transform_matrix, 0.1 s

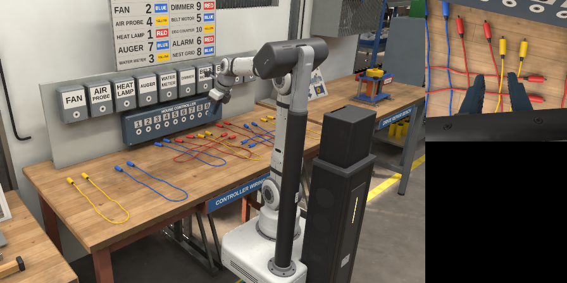R 504 -68 137, 37 10 -92, 29 -96 1, 30. Base. Camera -616 932 661, 68 -61 -40, -67 -75 1
matrix: 0.884 0.288 0.368 0.504 0.269 -0.958 0.102 -0.068 0.382 0.008 -0.924 0.137; gripper: 0.030
base: 0.000 0.000 0.000

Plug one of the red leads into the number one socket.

matrix: 0.876 0.296 0.381 0.506 0.273 -0.955 0.114 -0.066 0.398 0.004 -0.917 0.133
